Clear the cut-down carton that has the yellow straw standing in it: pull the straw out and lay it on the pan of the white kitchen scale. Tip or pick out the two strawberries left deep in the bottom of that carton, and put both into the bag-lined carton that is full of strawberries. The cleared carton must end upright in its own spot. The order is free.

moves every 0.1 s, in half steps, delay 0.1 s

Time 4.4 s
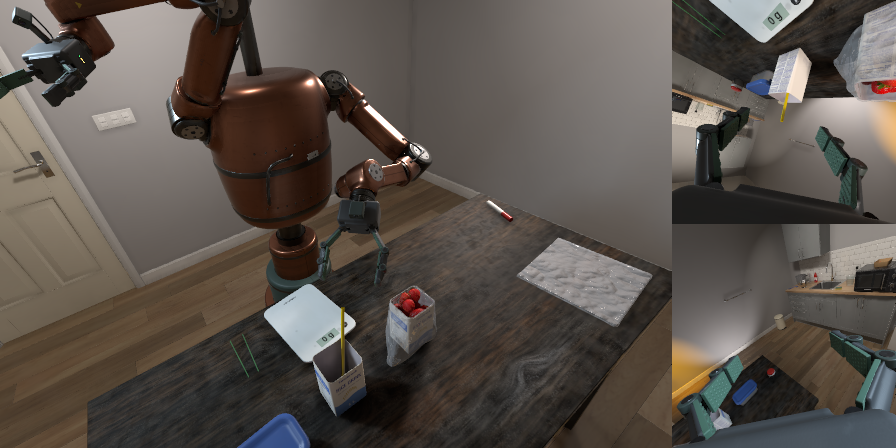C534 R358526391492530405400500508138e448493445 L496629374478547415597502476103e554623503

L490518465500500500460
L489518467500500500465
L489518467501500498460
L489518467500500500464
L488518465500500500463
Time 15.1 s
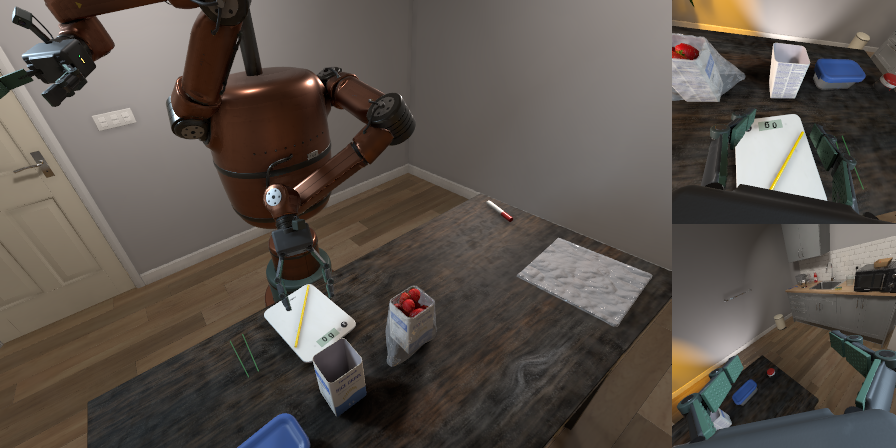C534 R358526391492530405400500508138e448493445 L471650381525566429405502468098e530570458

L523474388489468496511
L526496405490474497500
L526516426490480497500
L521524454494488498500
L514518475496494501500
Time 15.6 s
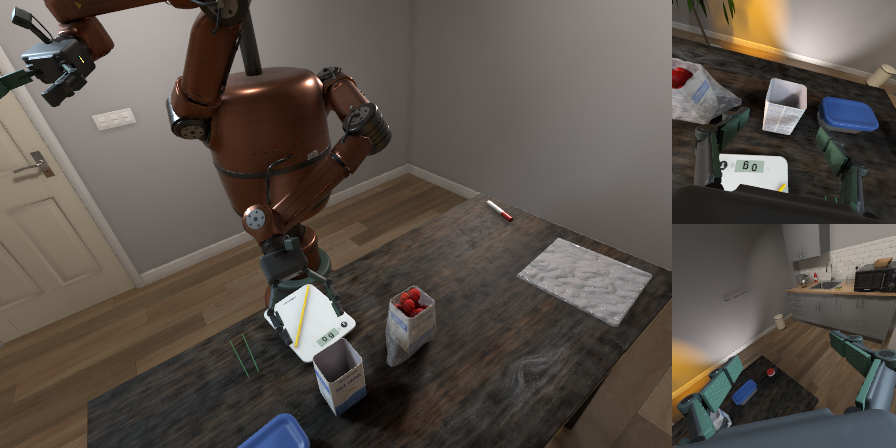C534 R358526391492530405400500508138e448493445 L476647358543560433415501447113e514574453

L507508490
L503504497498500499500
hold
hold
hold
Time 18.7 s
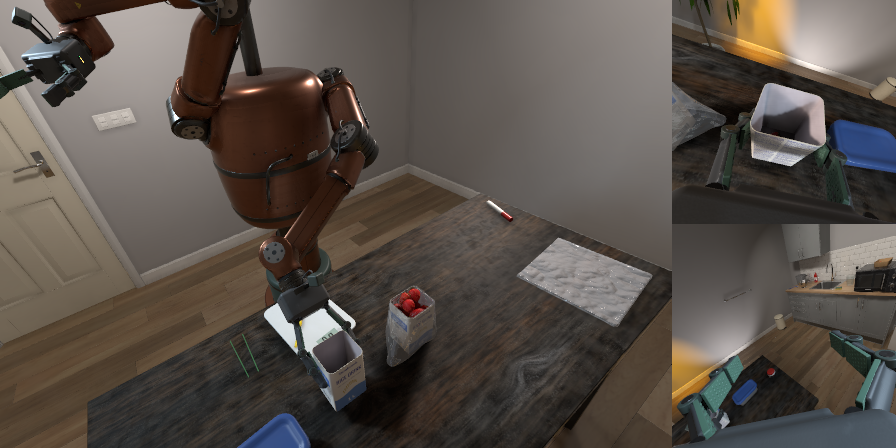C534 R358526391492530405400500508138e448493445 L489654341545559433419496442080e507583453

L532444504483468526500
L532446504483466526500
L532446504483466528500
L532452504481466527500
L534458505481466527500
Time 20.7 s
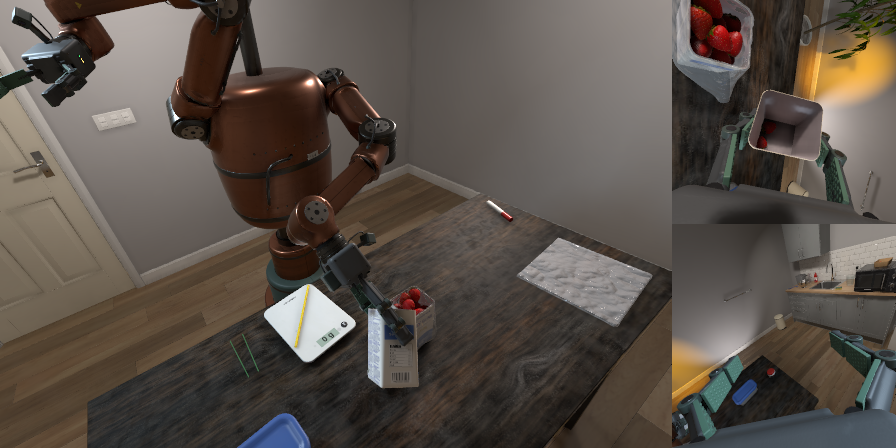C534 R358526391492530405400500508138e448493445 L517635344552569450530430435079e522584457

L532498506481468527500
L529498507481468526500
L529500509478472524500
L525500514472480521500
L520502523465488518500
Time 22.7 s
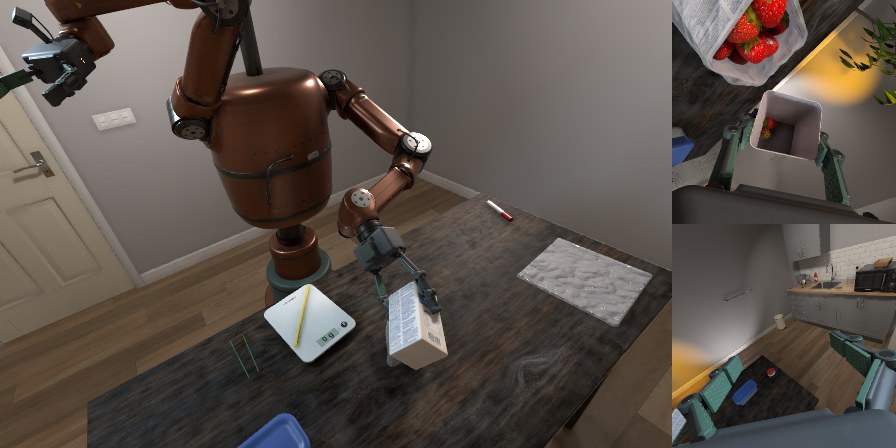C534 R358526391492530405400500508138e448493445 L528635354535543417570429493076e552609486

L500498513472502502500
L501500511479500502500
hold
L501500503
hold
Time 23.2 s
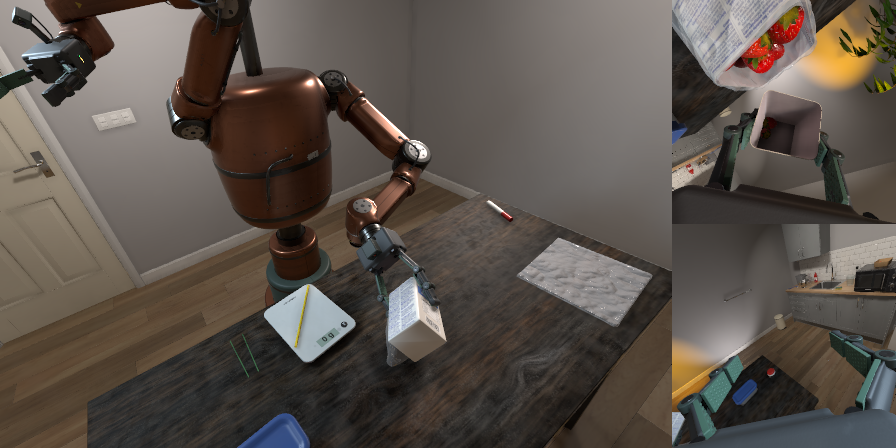C534 R358526391492530405400500508138e448493445 L529635356533528410571430504076e552616491

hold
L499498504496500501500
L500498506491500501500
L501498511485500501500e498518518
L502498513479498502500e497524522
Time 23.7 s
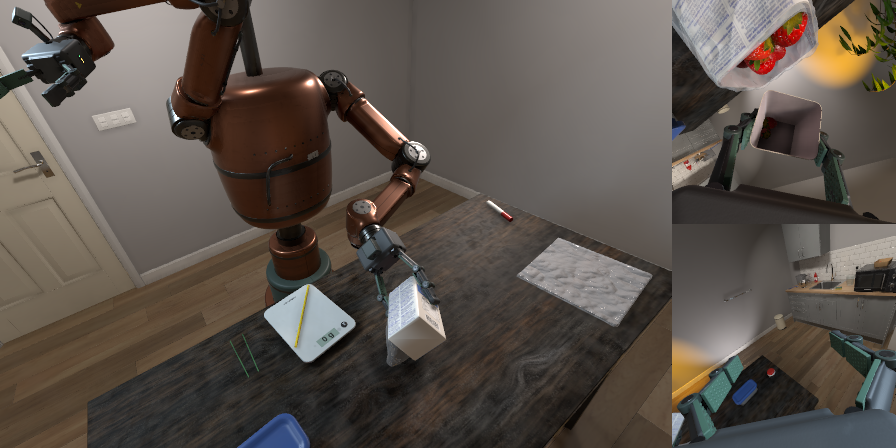C534 R358526391492530405400500508138e448493445 L528634357533526409572431506076e552617492

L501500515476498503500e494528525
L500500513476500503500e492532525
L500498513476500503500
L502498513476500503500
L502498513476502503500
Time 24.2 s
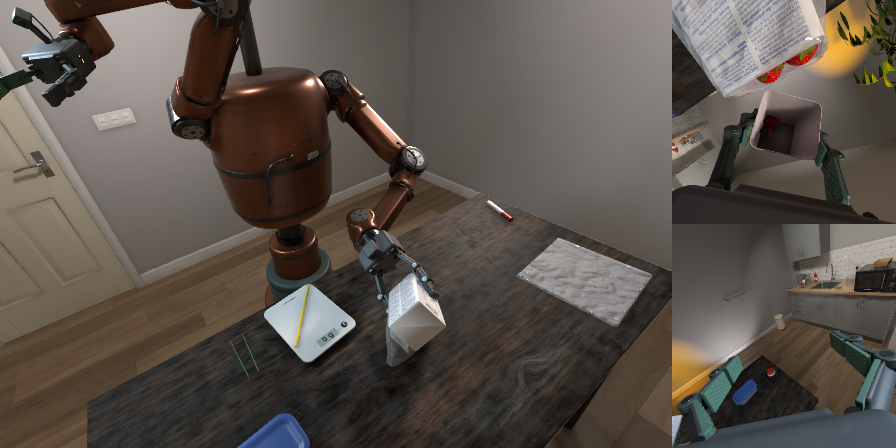C534 R358526391492530405400500508138e448493445 L529634360534509406573435520076e550624498

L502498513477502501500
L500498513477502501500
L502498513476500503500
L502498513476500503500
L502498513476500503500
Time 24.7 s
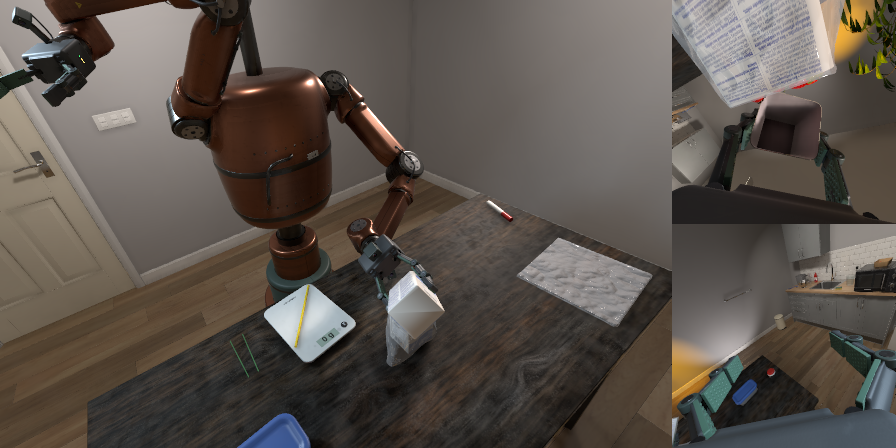C534 R358526391492530405400500508138e448493445 L529634363533493406574441531076e548629502

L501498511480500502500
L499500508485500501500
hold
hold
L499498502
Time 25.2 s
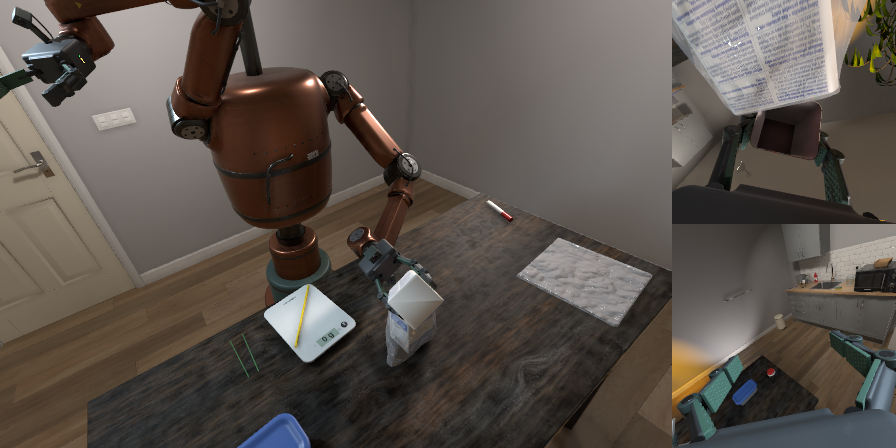C534 R358526391492530405400500508138e448493445 L529634364533483407575445537076e546630502

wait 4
L501496498503500499500
L499492496506500500500
L500484487520500498500e511486493
L498476479530500497500e514476483
L498472468541500496500e515464471
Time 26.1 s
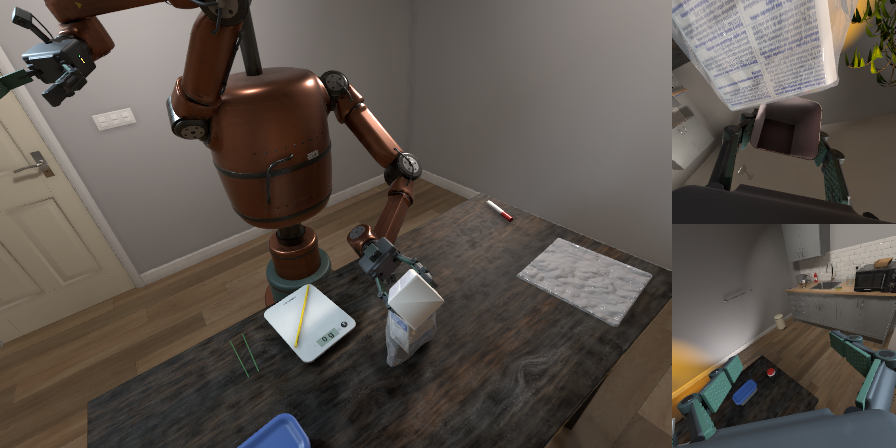C534 R358526391492530405400500508138e448493445 L530632363533489406574442533076e548628501

L494476460545500496500e512452456
L493480456548500494500e510440442
L491484457548500494500e508430435
L487488462545502489500
L483492469540508486500
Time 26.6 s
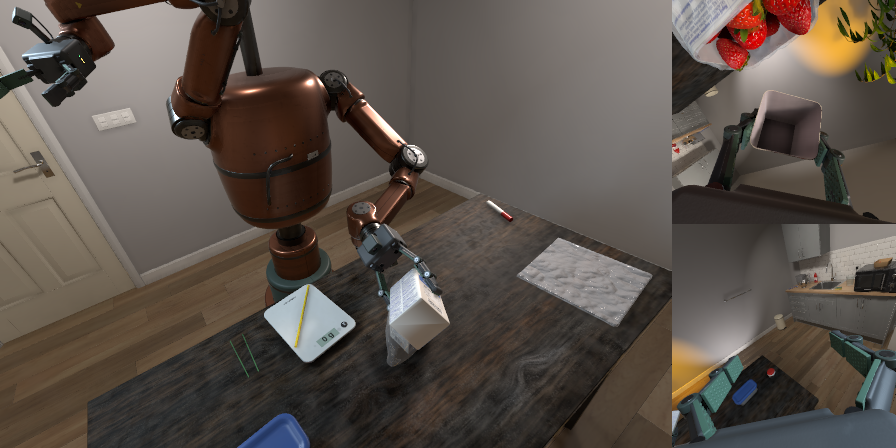C534 R358526391492530405400500508138e448493445 L529627354533520408572431511076e551616490

L478498478535514477500
L473502485529520474500
L471506491526524471500
L471506493525526468500
L471506493525526468500
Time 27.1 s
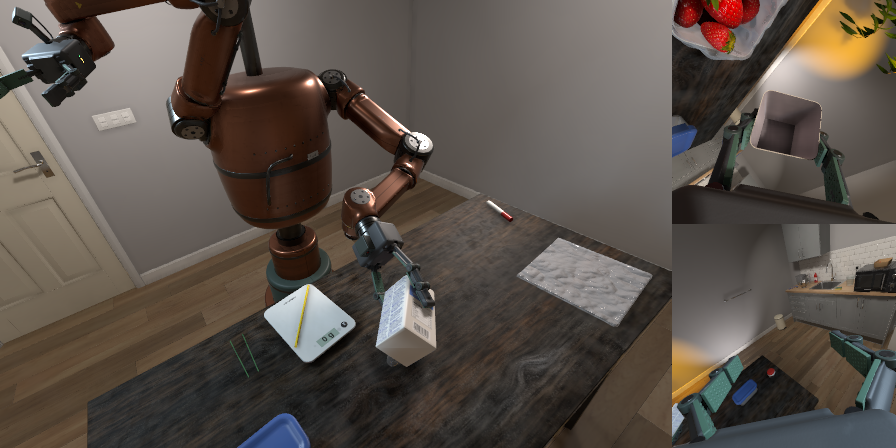C534 R358526391492530405400500508138e448493445 L523628350527536411557419485076e553603483

L471506493525524468500e507436473
L471506493525524468500
L471506493525524468500
L469506492525526468500
L469508492525526468500
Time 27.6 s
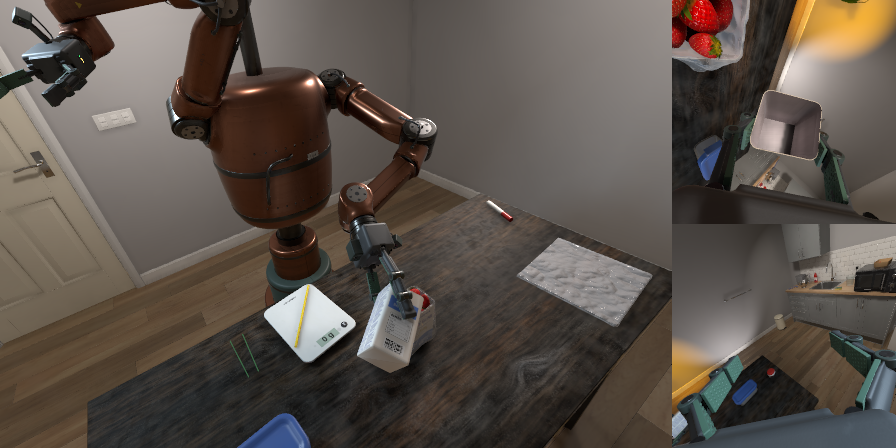C534 R358526391492530405400500508138e448493445 L517629348522545413533413463076e553593478

L469508492525526468500
L471506493525526468500
L471506493525524468500
L471506493525524468500
L468506494525524468500
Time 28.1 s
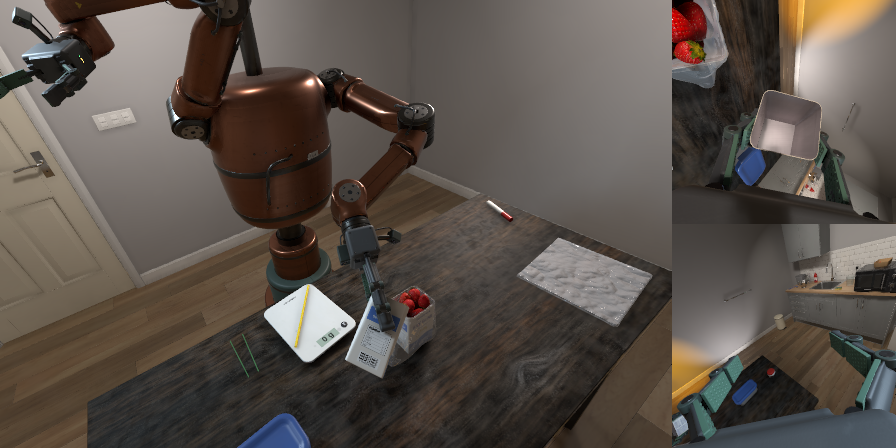C534 R358526391492530405400500508138e448493445 L510631346518557420500419442076e549577470

L469506492525526468500e464438468
L471506493525526468500e458442466
L471506493525526468500e455442469
L471506493523524467500e451452470
L470508495523524467500e445458468
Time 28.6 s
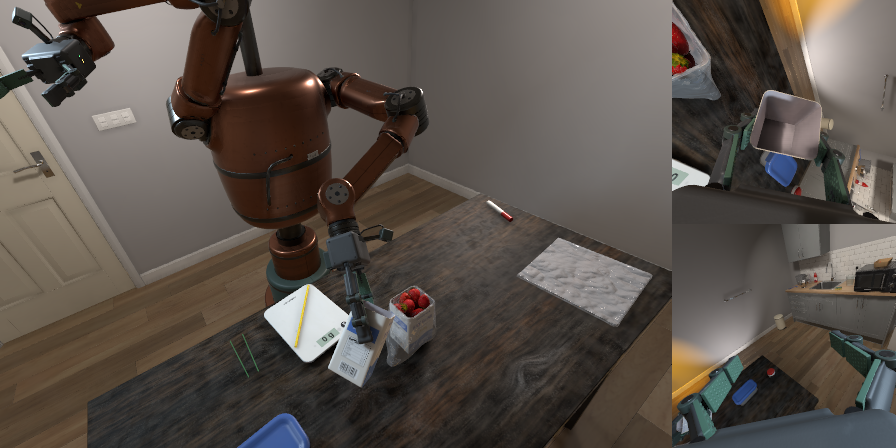C534 R358526391492530405400500508138e448493445 L504633344518567428469434431076e540565463

L470516495523524467500e441466468
L471524493525524468500
L471536493525524468500
L471542493524524470500
L470546495522526469500
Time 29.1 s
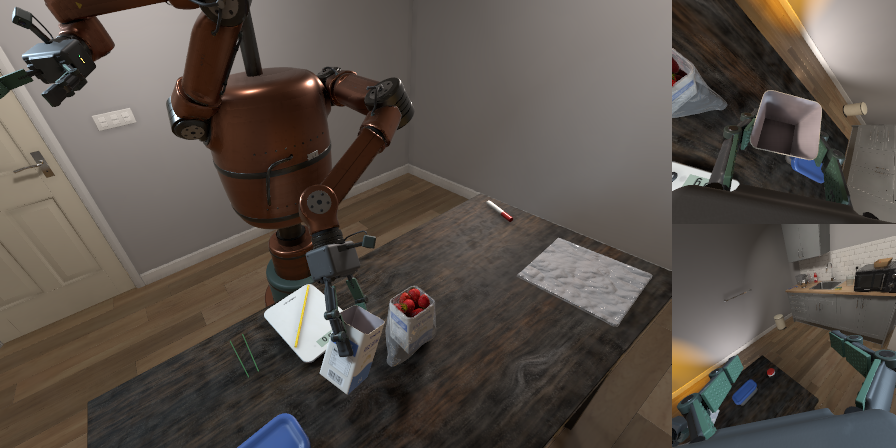C534 R358526391492530405400500508138e448493445 L498637343522574436445456430076e529561457

L470546495523526467500
L471546493523526467500
L471546493523524467500
L473550493522522469500
L477554495519520473500
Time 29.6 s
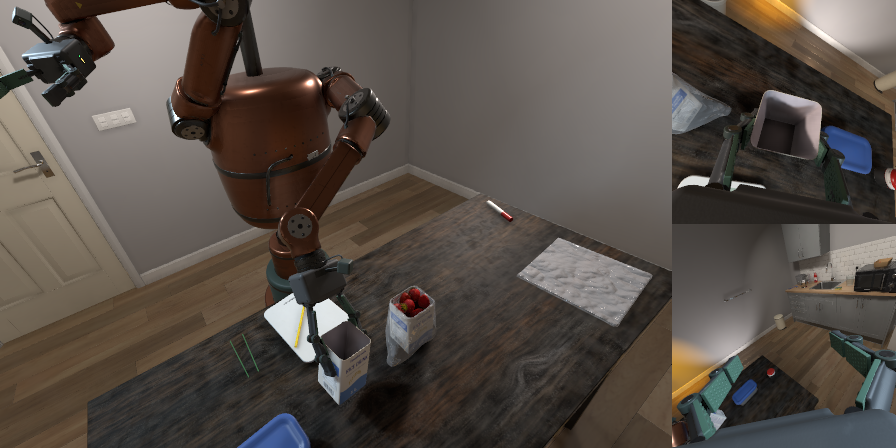C534 R358526391492530405400500508138e448493445 L491648341530579446423487438076e508567451

L484554497512514481500
L492550499506508489500
L496536501
L497522501
L500508500
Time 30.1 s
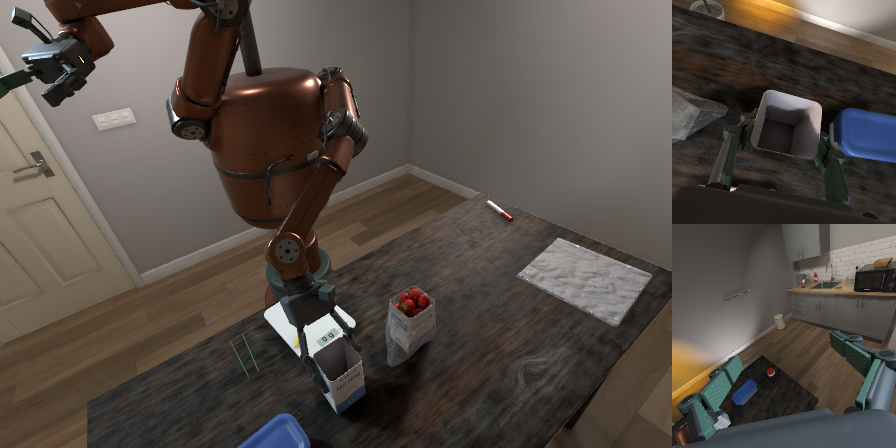C534 R358526391492530405400500508138e448493445 L488659340534579450417500444076e499575451

hold
hold
hold
L502500501500500500524
hold
hold
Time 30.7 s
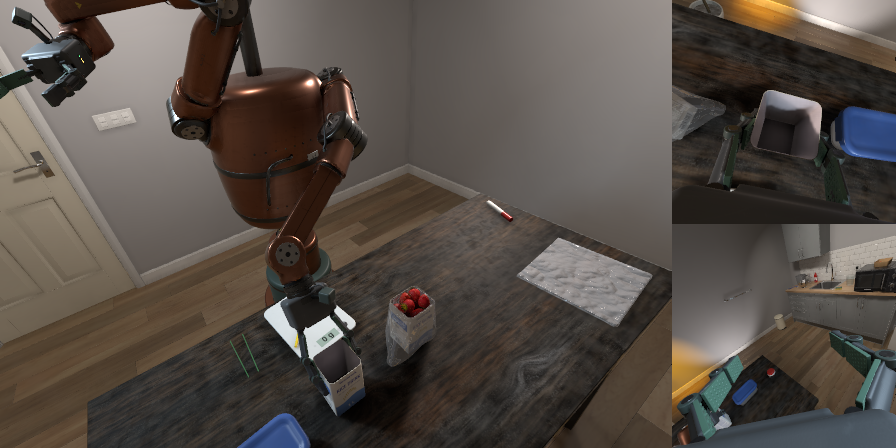C534 R358526391492530405400500508138e448493445 L488660340534579449417500444078e499576451

hold
hold
hold
L499498502500500500503
L496490507
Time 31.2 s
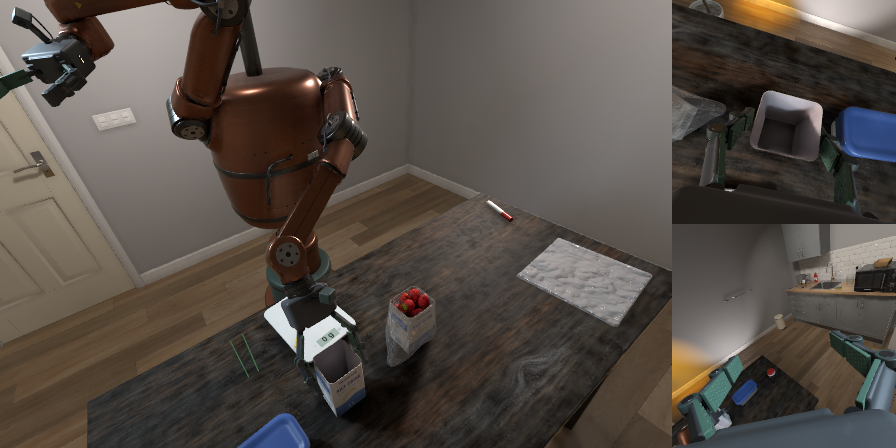C534 R358526391492530405400500508138e448493445 L488660340534579449417500444100e499576451

L489476515500500500509
L480452531e530436497
L471426543500500500506
L466404552
L466392554
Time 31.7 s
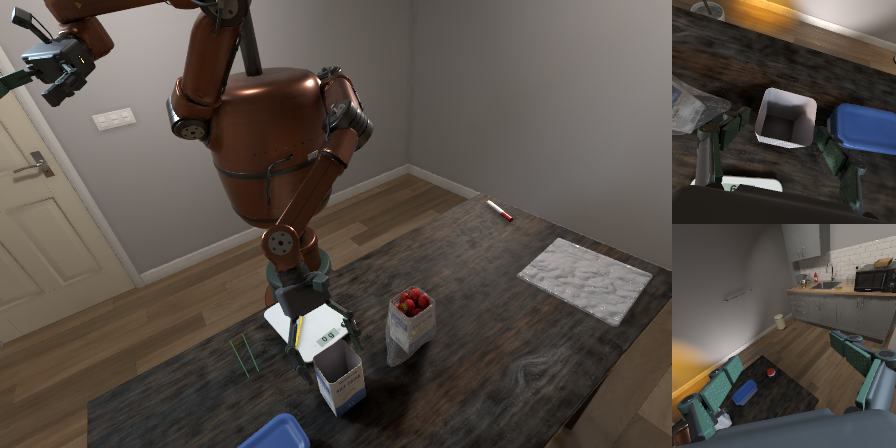C534 R358526391492530405400500508138e448493445 L485653344534579449417500444112e504567450

L467384550
L468384547e520404515
L476406536e508420513
L483436526
L489468513
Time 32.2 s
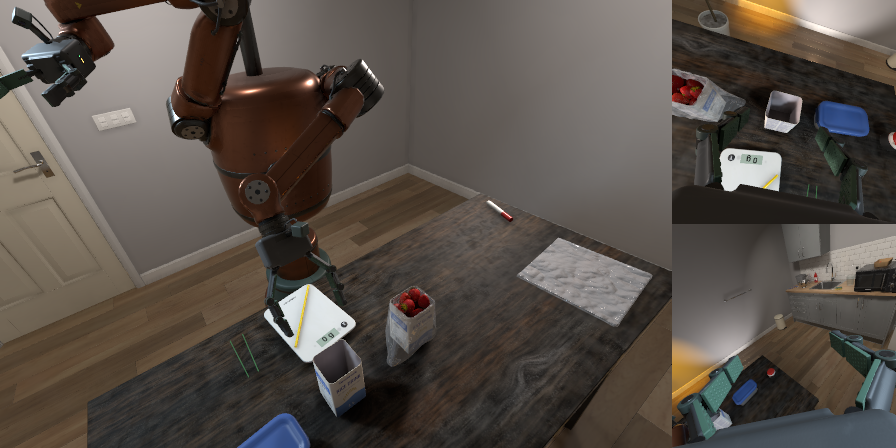C534 R358526391492530405400500508138e448493445 L478629355534579449417500445112e510546453

L496486505
hold
hold
hold
hold
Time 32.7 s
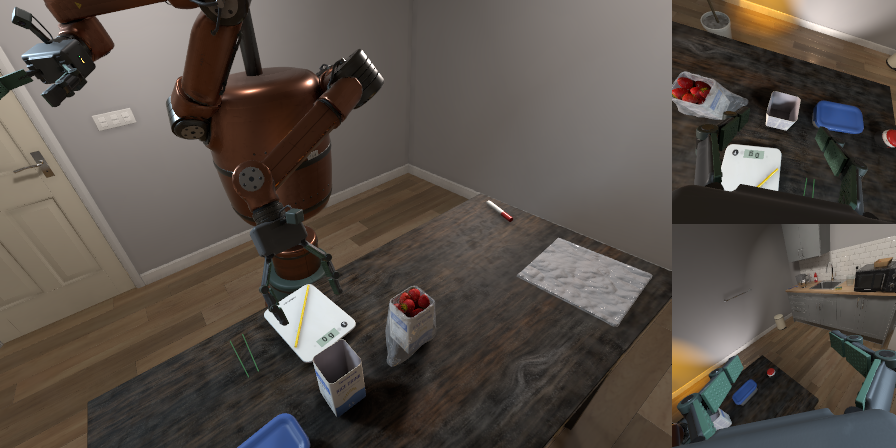C534 R358526391492530405400500508138e448493445 L477625356534579449417500444112e510543454

hold
hold
hold
hold
hold
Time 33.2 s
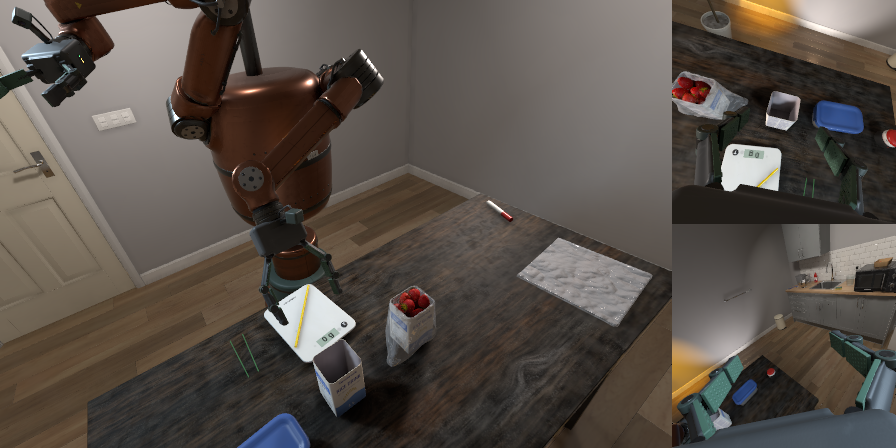C534 R358526391492530405400500508138e448493445 L477625356534579449417500444112e510543453

done
